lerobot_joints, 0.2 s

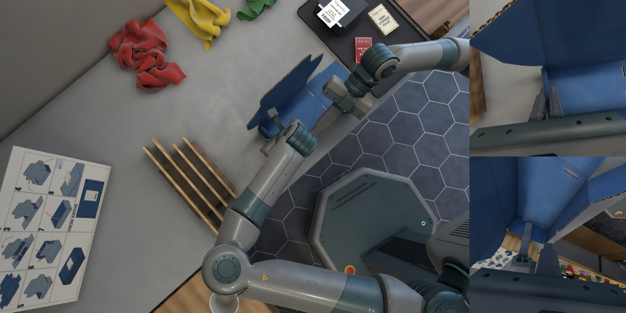R joints 61 14 -65 97 91 -68 131, 515 177 867, -24 73 -64, -89 -44 -16, 0. L joints 86 53 -100 119 68 -77 82, 568 280 784, 21 4 -98, 20 -98 0, 8. Torso joints 619. Base. Camera 492 464 1858, 9 -6 -99, -52 -85 0
{"right_j1.pos": 61.0, "right_j2.pos": 13.6, "right_j3.pos": -64.9, "right_j4.pos": 96.9, "right_j5.pos": 91.4, "right_j6.pos": -67.6, "right_j7.pos": 130.8, "right_grip.pos": 0, "left_j1.pos": 85.8, "left_j2.pos": 52.6, "left_j3.pos": -100.5, "left_j4.pos": 119.0, "left_j5.pos": 68.4, "left_j6.pos": -77.1, "left_j7.pos": 81.6, "left_grip.pos": 7, "t1.pos": 619.1, "forward.pos": 0.0, "left.pos": 0.0, "turn_left.pos": 0.0}

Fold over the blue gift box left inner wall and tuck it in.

{"right_j1.pos": 55.3, "right_j2.pos": 8.8, "right_j3.pos": -63.9, "right_j4.pos": 93.6, "right_j5.pos": 87.2, "right_j6.pos": -58.2, "right_j7.pos": 140.2, "right_grip.pos": 0, "left_j1.pos": 85.7, "left_j2.pos": 52.6, "left_j3.pos": -100.5, "left_j4.pos": 118.9, "left_j5.pos": 68.4, "left_j6.pos": -77.0, "left_j7.pos": 81.5, "left_grip.pos": 0, "t1.pos": 619.1, "forward.pos": 0.0, "left.pos": 0.0, "turn_left.pos": 0.0}
